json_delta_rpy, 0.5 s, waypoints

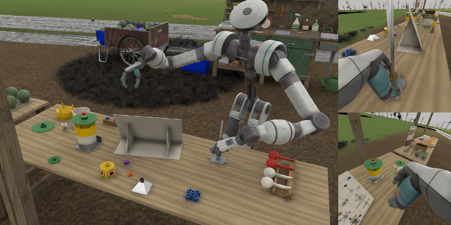R 746 -421 341, 26 27 -93, 70 -71 -1, 50, tips 21 23 153, 30 93 154, 6 93 154. L 571 240 56, -19 -46 -87, -93 36 1, 15, tips 24 -33 133, 26 -81 136, 9 -56 79. Base. Camera 1810 1162 1085, -60 -67 -45, -75 66 1

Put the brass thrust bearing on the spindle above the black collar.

{"right": {"position": {"x": 0.0, "y": 0.0, "z": 0.1}, "thumb": {"thumb_x": -0.1, "thumb_y": -0.1, "thumb_z": 0.0}, "index": {"index_x": 0.0, "index_y": 0.2, "index_z": 0.0}, "middle": {"middle_x": 0.0, "middle_y": 0.4, "middle_z": 0.3}}, "left": {"position": {"x": 0.0, "y": -0.1, "z": -0.1}, "grip": 0.16, "thumb": {"thumb_x": 0.0, "thumb_y": 2.6, "thumb_z": -0.1}, "index": {"index_x": -1.0, "index_y": -4.0, "index_z": 0.0}, "middle": {"middle_x": 0.0, "middle_y": 1.0, "middle_z": 4.5}}, "base": {"forward": 0.1, "left": 0.0, "turn_left": 0.0}}
